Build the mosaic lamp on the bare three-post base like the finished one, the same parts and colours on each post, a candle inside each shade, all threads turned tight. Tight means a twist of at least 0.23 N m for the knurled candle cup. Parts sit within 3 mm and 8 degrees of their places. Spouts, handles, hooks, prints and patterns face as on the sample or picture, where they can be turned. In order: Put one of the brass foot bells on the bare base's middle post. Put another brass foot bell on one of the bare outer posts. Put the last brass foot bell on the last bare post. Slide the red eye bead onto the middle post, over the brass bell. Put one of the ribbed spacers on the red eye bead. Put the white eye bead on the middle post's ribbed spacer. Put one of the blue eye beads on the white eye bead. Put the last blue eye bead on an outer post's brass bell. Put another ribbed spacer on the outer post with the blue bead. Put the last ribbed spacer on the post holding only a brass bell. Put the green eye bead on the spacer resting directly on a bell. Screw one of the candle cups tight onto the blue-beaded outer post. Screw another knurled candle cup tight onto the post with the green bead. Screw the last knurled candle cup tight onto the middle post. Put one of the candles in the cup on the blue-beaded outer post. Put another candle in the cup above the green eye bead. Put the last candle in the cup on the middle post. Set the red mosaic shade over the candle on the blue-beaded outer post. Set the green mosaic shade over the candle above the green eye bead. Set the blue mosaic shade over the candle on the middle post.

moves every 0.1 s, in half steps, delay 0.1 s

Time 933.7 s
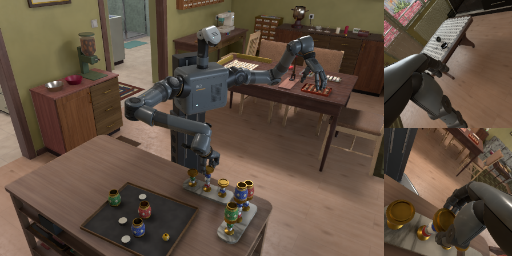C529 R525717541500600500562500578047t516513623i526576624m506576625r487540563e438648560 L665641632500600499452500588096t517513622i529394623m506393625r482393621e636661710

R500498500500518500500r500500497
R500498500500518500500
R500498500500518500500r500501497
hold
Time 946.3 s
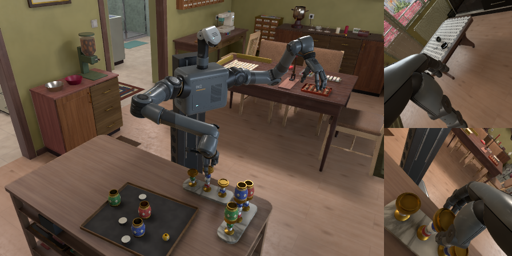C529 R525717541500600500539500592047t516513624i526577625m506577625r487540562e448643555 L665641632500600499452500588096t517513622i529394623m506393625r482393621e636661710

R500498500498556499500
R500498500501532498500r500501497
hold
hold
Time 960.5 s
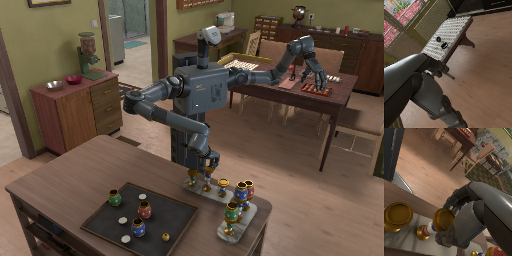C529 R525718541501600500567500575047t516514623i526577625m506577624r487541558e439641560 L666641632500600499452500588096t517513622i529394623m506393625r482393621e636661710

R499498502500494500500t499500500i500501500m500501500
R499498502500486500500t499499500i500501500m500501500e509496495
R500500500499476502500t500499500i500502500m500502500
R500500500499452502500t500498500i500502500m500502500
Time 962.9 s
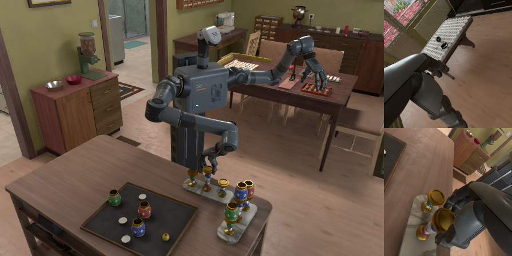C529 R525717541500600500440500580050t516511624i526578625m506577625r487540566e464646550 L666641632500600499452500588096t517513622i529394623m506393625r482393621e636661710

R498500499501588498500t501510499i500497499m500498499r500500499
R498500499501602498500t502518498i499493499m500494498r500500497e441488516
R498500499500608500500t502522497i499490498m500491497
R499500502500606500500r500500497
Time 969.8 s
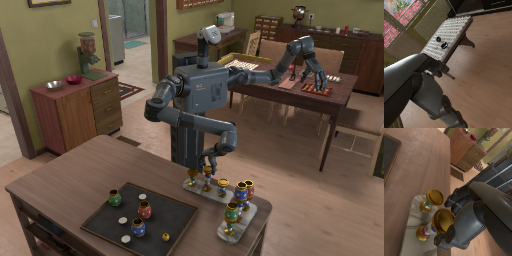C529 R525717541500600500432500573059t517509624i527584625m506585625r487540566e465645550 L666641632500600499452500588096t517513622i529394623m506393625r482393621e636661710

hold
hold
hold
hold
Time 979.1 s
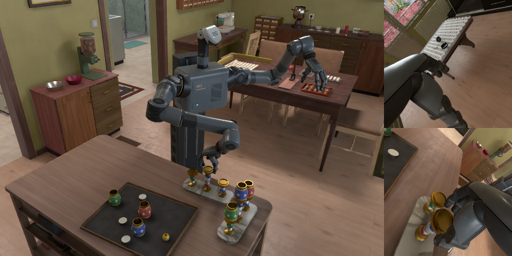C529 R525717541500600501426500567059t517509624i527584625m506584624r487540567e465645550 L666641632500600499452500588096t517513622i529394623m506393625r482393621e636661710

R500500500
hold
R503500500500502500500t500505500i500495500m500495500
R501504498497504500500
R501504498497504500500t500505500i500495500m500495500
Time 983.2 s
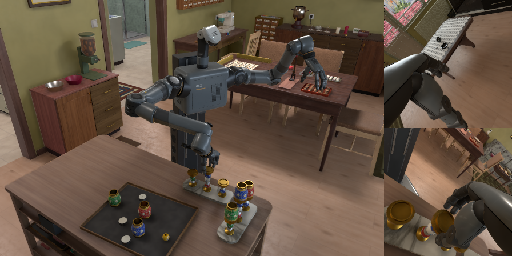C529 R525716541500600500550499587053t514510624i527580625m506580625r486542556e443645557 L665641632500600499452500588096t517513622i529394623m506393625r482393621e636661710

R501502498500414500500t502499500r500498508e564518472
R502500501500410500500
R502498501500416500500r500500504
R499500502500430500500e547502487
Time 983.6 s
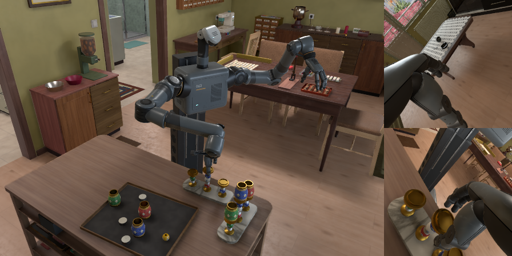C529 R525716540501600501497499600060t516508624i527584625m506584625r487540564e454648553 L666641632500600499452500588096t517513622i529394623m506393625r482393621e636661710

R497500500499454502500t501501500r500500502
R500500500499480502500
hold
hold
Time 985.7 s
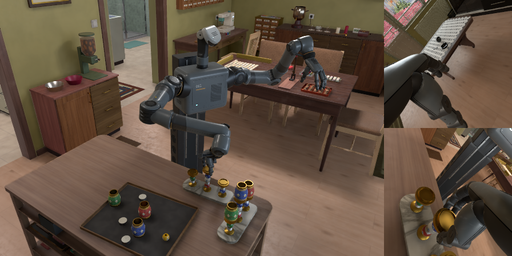C529 R525718541500600499479501598046t514514623i526576624m506576624r487540559e456649552 L665641632500600499452500588096t517513622i529394623m506393625r482393621e636661710

R500514500500522500500
R500514500502524501500t509540489r500501499
R500516500502524501500
R500516500500522500500
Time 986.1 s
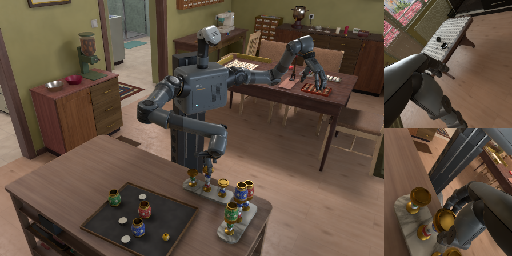C529 R525718541500600499495501600046t514514623i526576624m506576624r487542557e454649553 L665641632500600499452500588096t517513622i529394623m506393625r482393621e636661710

R500514500500516500500
R500516500503512500500
R500516500503510500500
R500516500500508500500t505540489r500501500
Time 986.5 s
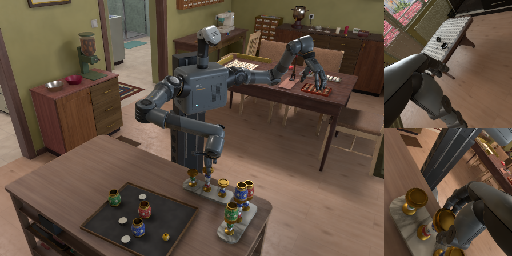C529 R525718541501600499505501600046t515514623i526576624m506576624r487542557e452649554 L665641632500600499452500588096t517513622i529394623m506393625r482393621e636661710

R500516500500508500500
R500514500502510501500
R501514498502510501500
R501516498500508500500
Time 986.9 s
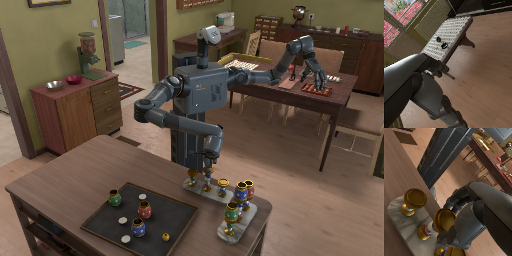C529 R524718541501600499510501600046t513514623i526576624m506576624r486543557e451649554 L665641632500600499452501588096t517513622i529394623m506393625r482393621e636661710

R503516500500508500500
R503514500502510501500
R503514500502510501500t510540489m500481494
R503516500500508500500
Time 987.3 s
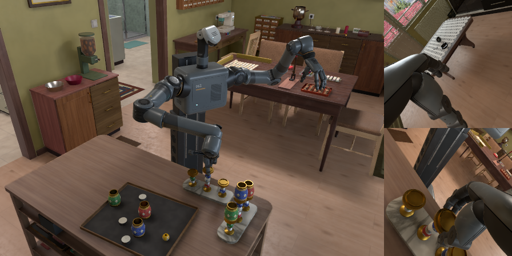C529 R524718541500600499516501599045t512514623i526575624m506576624r486543557e449648554 L665641632500600499452501588096t517513622i529394623m506393625r482393621e636661710

R501516498500506500500
hold
hold
hold
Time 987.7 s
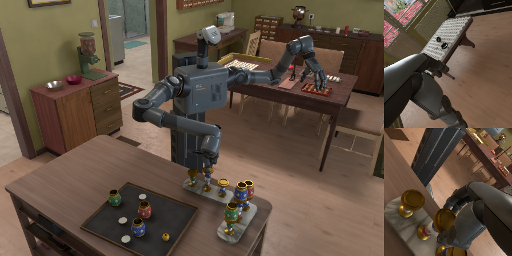C529 R525718541501600499518501598046t513514623i526576624m506576624r486543557e449648555 L665641632500600499452501588096t517513622i529394623m506393625r482393621e636661710

R501498498500498500500t504521497i499490499m500490498
R501494498502494501500t500499500i500499500m500499500
R501496498502494501500i500501500m500501500
R501494498500494500500t500499500i500501500m500501500
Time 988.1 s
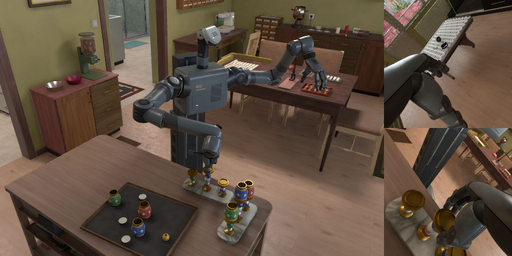C529 R525718541500600500514500599049t513512623i526577625m506577625r486543557e450648554 L666641632500600499452500588096t517513622i529394623m506393625r482393621e636661710

R500486500t500499500i500501500m500501500
R500478500t500498500i500502500m500502500
R501470498t501494500i501507500m500507500r500499504
R501466498t503496500i501506500m500505500r500499505
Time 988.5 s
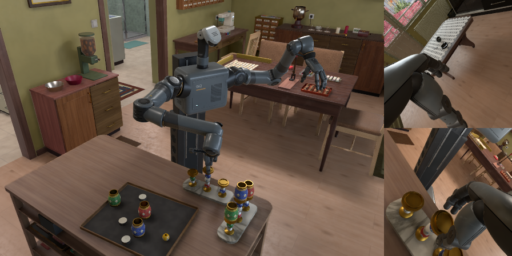C529 R525714541500600500512500599053t513510623i526579625m506580625r486543557e450648554 L666641632500600499452500588096t517513622i529394623m506393625r482393621e636661710

R500472500t503499500r500499505
R500482503502500501500m500501500r500499505
Rr500499504
R500498500t501501500r500499504
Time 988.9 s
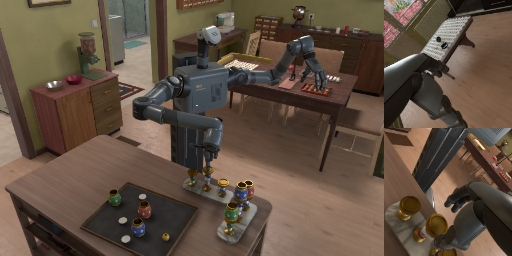C529 R525709541500600500512500599060t516508623i527584625m506584625r487541564e449646554 L666641632500600499452500588096t517513622i529394623m506393625r482393621e636661710

hold
hold
R500500500
Re497530500 Le499500502
Re493556505
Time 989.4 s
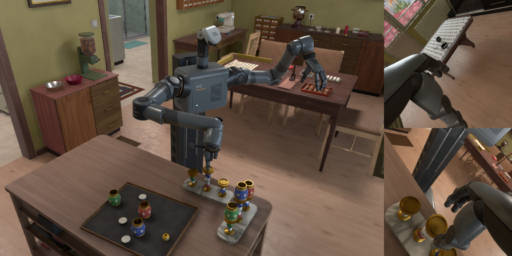C529 R525709541500600500512500599060t517508623i527584625m506584625r487540567e449645554 L666641632500600499452500588096t517513622i529394623m506393625r482393621e636661710

Re495558506
R500500500e499558507
Re502562510
Re510564510
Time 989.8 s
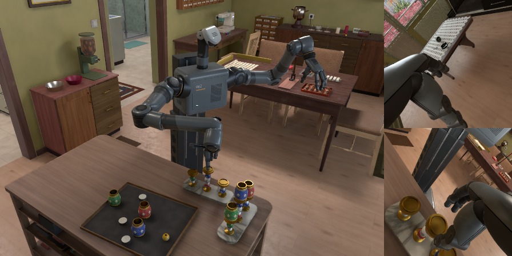C529 R525709541500600500512500599060t517508623i527584625m506584625r487540567e449658556 L665641632500600499452500588096t517513622i529394623m506393625r482393621e636661710

Re513564513
Re516566515
Re514548511
hold
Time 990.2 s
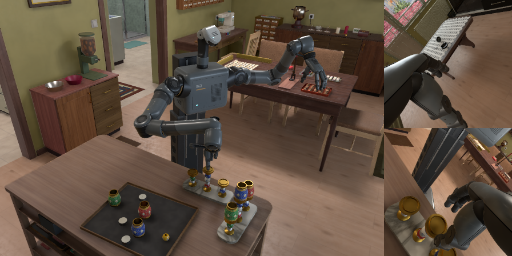C529 R525709541500600500513500599060t517508623i527584625m506584625r487540567e451674559 L666641632500600499452500588096t517513622i529394623m506393625r482393621e636661710

hold
hold
R490496490t500506500i500495500m500495500e494486498
R479494478e484468495
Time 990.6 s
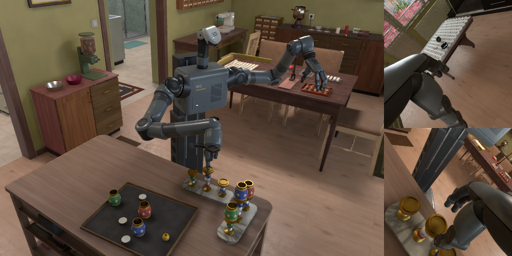C529 R525709541500600500513500599060t517508623i527584625m506584625r487540567e452674559 L666641632500600499452500588096t517513622i529394623m506393625r482393621e636661710

R467498468500510500500t500506500i500495500m500495500e470454496
R457502458500522500500i500498500m500498500e460450501
R448504450500530500500t501514498i499493499m500493498r500500498e458454507
R442506448500534500500t500501500i500499500m500499500r500499500e459468513
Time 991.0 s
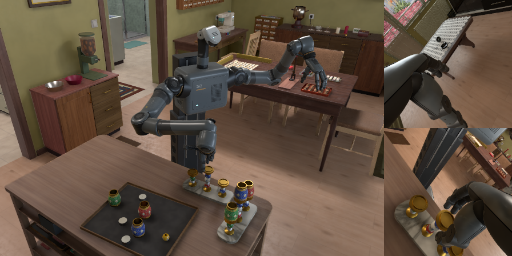C529 R517708532500600500523500597047t517515623i526579625m506579625r487540567e444663559 L666641632500600499452500588096t517513622i529394623m506393625r482393621e636661710

R439510448500536500500t501511499i499494499m500494499r500500499
R441510449500536500500t500494501i500502500m500502501r500500501
R439512451498538499500
R438512452498536499500i500503501
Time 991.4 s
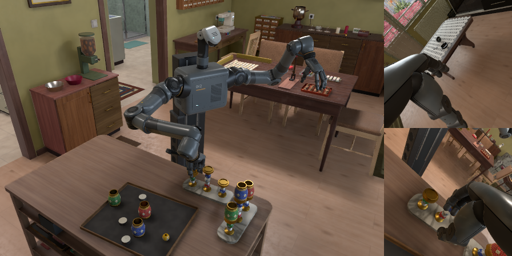C529 R505710522500600501546500589035t517523623i526574624m506574624r487540566e438661562 L665641632500600499452500588096t517513622i529394623m506393625r482393621e636661710

R436514455500536500500
R434514457500536500500
R434514457499536502500
R436514458499536502500
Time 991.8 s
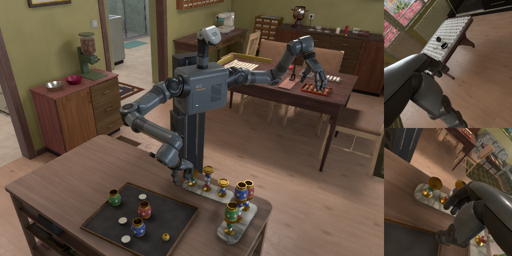C529 R491713512501600500568499573045t517516623i526577625m506577625r487540566e431659566 L666641632500600499452500588096t517513622i529394623m506393625r482393621e636661710

R433516461500536500500
R432518463500536500500
R432516466499536502500
R431518467499536502500
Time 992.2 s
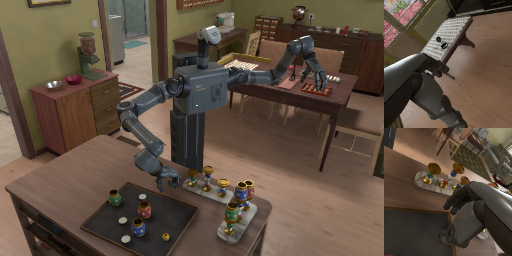C529 R477716504501600500586499551045t517516623i526577625m506577625r487540566e427658569 L666641632500600499452500588096t517513622i529394623m506393625r482393621e636661710

R432518470500534500500
R429520470500536500500
R429522470499536502500
R429522473499536502500
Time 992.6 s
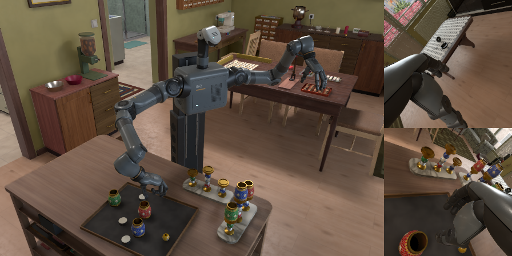C529 R462720497500600500597499526045t517516623i526577625m506577625r487540566e425658571 L666641632500600499452500588096t517513622i529394623m506393625r482393621e636661710

R431522474497536500500
R431526477500536500500
R430530479500536500500e499504502
R431532480499534502500
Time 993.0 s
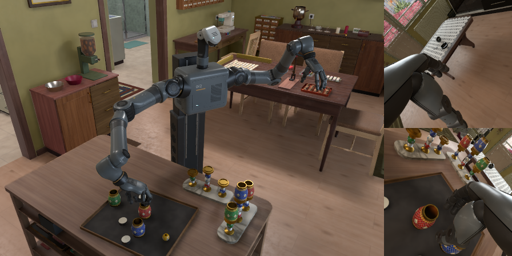C529 R446726491500600500600500498045t517516623i526577625m506577625r487540566e423659573 L666641632500600499452500588096t517513622i529394623m506393625r482393621e636661710

R439534484499532502500
R450538488500528500500
R468534492500518500500
R483530496
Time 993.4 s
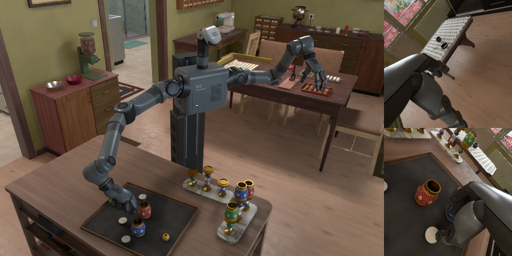C529 R432733487500600500597500474045t517516623i526577625m506577625r487540566e424662573 L665641632500600499452500588096t517513622i529394623m506393625r482393621e636661710

R494518498
R498506499499500502500
hold
hold
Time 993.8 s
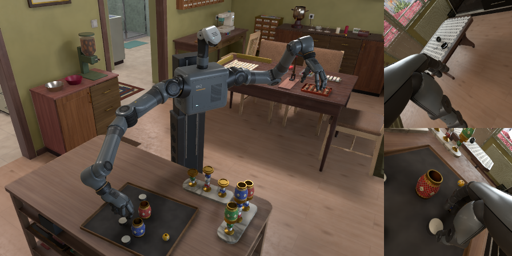C529 R430738487500600500596500471045t517516623i526577625m506577625r487540566e426665572 L666641632500600499452500588096t517513622i529394623m506393625r482393621e636661710

hold
hold
R499508502
R497518503
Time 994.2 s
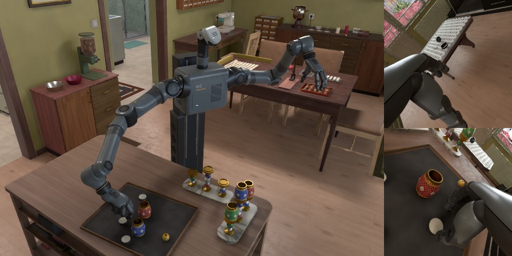C529 R430738487500600499596500471045t517516623i526577625m506577625r487540566e426664572 L666641632500600499452500588096t517513622i529394623m506393625r482393621e636661710

R499532502
R498540499
R500536500
R502524501
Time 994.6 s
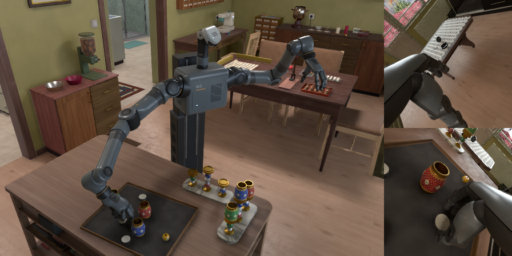C529 R430745487500600500596500471045t517516623i526577625m506577625r487540566e429668570 L665641632500600499452500588096t517513622i529394623m506393625r482393621e636661710

R500510500
R500502500
hold
hold
hold
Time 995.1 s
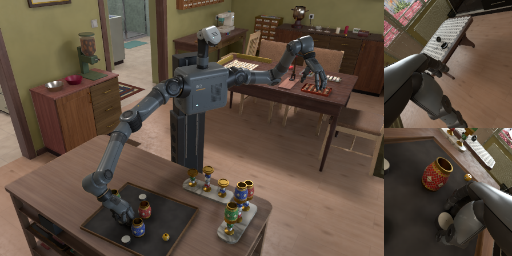C529 R430747487500600499596500471045t517516623i526577625m506577625r487540566e431670569 L666641632500600499452500588096t517513622i529394623m506393625r482393621e636661710

hold
hold
R498498499
hold
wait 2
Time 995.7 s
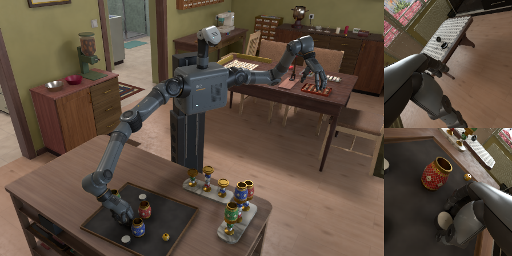C529 R429747487500600499596500471045t517516623i526577625m506577625r487540566e432670569 L666641632500600499452500588096t517513622i529394623m506393625r482393621e636661710

R502502501t500506500i499494500m500495500
R502504501
R500502500500502500500t500506500i499494500m500495500
Rt500504500i499494500m500495500
Rt500504500i499494500m500495500
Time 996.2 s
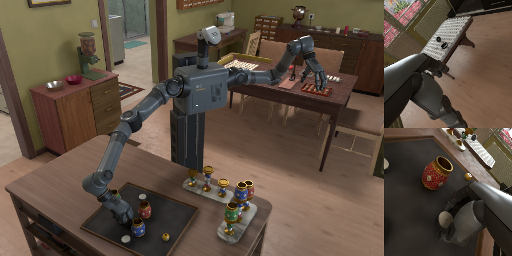C529 R430747487500600500596500471033t517522624i526571625m506571625r487540566e431670569 L666641632500600499452500588096t517513622i529394623m506393625r482393621e636661710

R500500500t500499500i500499500m500495500
Rt500501500i500497499m500499500
Rt500507499i500495499m500499499r500500499
Rt501512498i499493499m500497499r500500497
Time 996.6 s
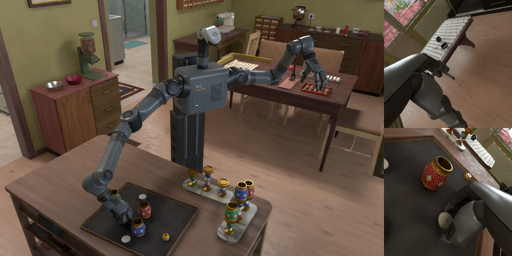C529 R430747487500600499596500470032t517520624i526569625m506569625r487540566e431670569 L666641632500600499452500588096t517513622i529394623m506393625r482393621e636661710

R500498500t501514497i499493498m500496498
R500484500m500495498r500500497
R502466501t502513497i499492498m500494498r500500497
R512442502r500500497
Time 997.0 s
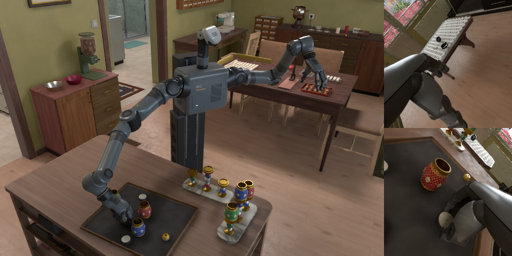C529 R430745487500600499596500470030t516522623i526569625m506569624r487540563e430669570 L666641632500600499452500588096t517513622i529394623m506393625r482393621e636661710

R526428503r500500497e458450523
R549424504
R569430507t501513498r500501497
R584440511
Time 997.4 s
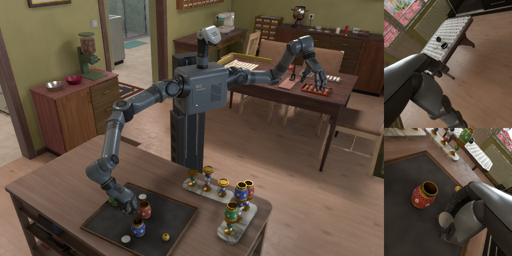C529 R440728488500600499596500470030t517522623i525569625m506568624r487541559e420657576 L665641632500600499452500588096t517513622i529394623m506393625r482393621e636661710

R591452515500502500500
R594462517500504500500r500501499
R596468519501504498500
R596472521501504498500
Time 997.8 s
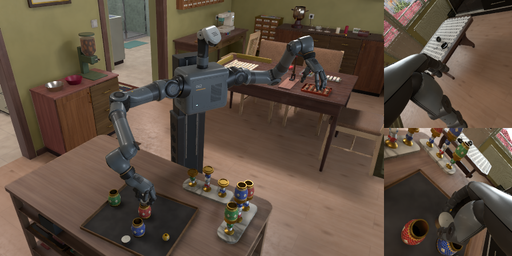C529 R460719491499600500595501468030t517522624i525569625m506568624r487542557e417649579 L665641632500600499452500588096t517513622i529394623m506393625r482393621e636661710

R598478523498506499500e501470498
R599482527498508499500e503476497
R598484531500510500500
R596488534501512498500
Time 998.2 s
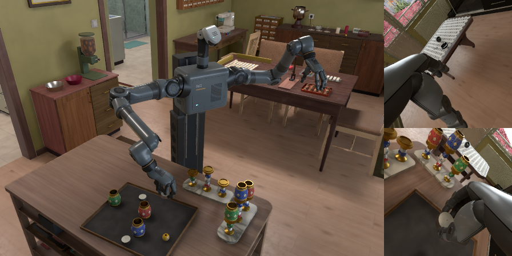C529 R482715497499600500593501463030t517522624i525569625m506568624r487542557e418644579 L666641632500600499452500588096t517513622i529394623m506393625r482393621e635661710

R597488535500514497500
R595492539498516499500
R594494543500518500500
R594496546501520498500
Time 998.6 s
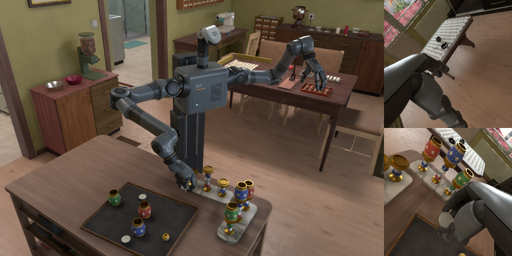C529 R500713504499600499589501454030t517522624i525569625m506568624r487542557e418644577 L665641632500600499452500588096t517513622i529394623m506393625r482393621e635661710

R591498546501522498500
R589500549500524500500
R589502552498526499500
R588506553498528499500
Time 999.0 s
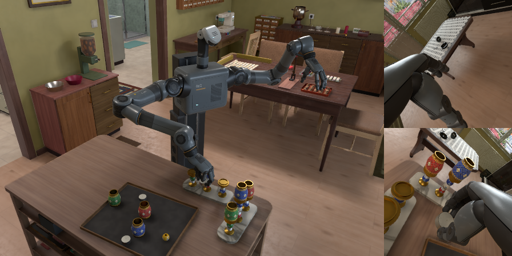C529 R523714517499600500578501437030t517522624i525569625m506568624r487542557e424656572 L665641632500600499452500588096t517513622i529394623m506393625r482393621e635661710

R585506554500530500500
R576508552500528500500
R564510545498524499500
R545512534498516499500
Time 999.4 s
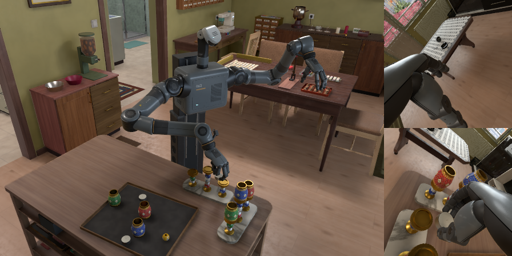C529 R540716528499600500563500422030t517522624i525569625m506568624r487542557e435670566 L666641632500600499452500588096t517513622i529394623m506393625r482393621e636661710

R526512521
R512508510
hold
hold
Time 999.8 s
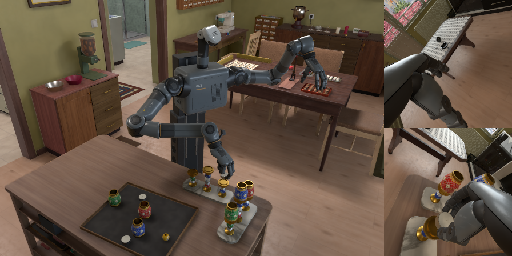C529 R543717530500600499561499421030t517522624i525569625m506568624r487542557e439674566 L666641632500600499452500588096t517513622i529394623m506393625r482393621e635661710

hold
R499504502
R499508502
R497510500
R498510499t503513497m500495499r500501499
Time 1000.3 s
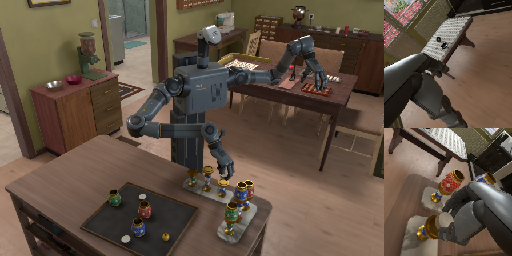C529 R543718531500600499561500421030t517522624i525569625m506568624r487542557e438674566 L666641632500600499452500588096t517513622i529394623m506393625r482393621e635661710

R500512500
R499512502
R499510502e500496497
R500510500e500496497
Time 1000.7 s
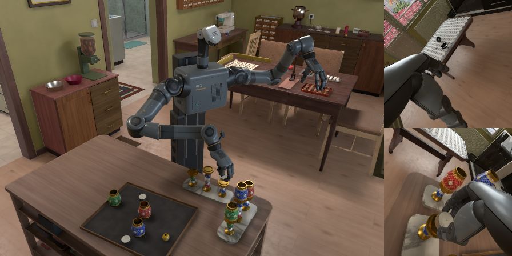C529 R543721531500600499561500421030t518522624i525569625m506568625r486543556e438675566 L666641632500600499452500588096t517513622i529394623m506393625r482393621e636661710

R500510500e503502500
R500512500e500506503
R500512500
R500510500
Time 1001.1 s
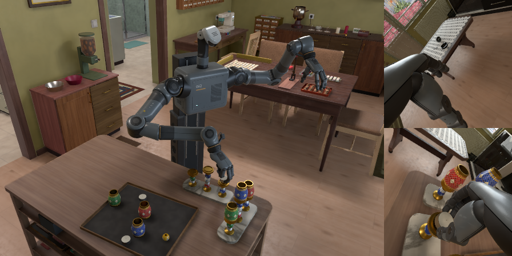C529 R543723531500600499561500421030t518522624i525569625m506568625r486543556e438675566 L666641632500600499452500588096t517513622i529394623m506393625r482393621e636661710

R500510500t500513497
R500510500
R500508500
R500500500
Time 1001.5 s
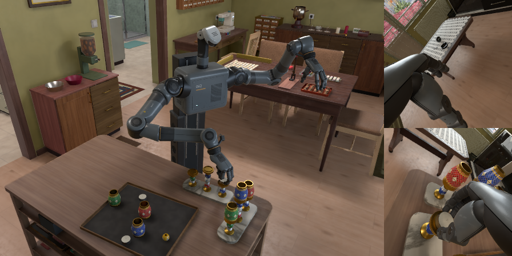C529 R543725530500600499561499421030t517522623i525569625m506568624r486543556e439676567 L666641632500600499452500588096t517513622i529394623m506393625r482393621e636661710

hold
hold
hold
hold
